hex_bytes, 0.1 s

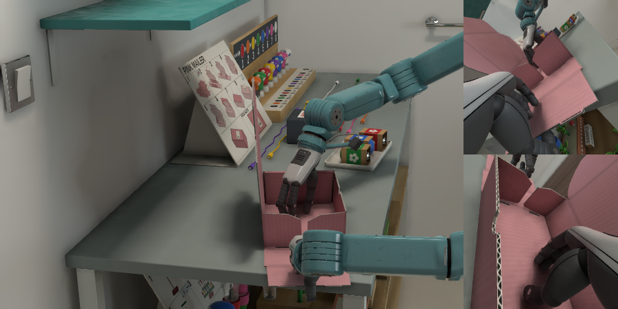R 128 636 1559, -1 100 0, -68 0 -74, 37, tips 14 21 124, 21 73 125, 4 73 125. L 112 658 1280, -7 92 39, 16 40 -90, 28, tips 16 -17 107, 16 -77 107, 6 -44 74. Base. Camera 653, -1 30 95, 100 3 0

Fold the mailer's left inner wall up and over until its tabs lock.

8008008008008008009588157F580880080080080080080080F7B07B673F806805B2A800800800800800800800800800800800800
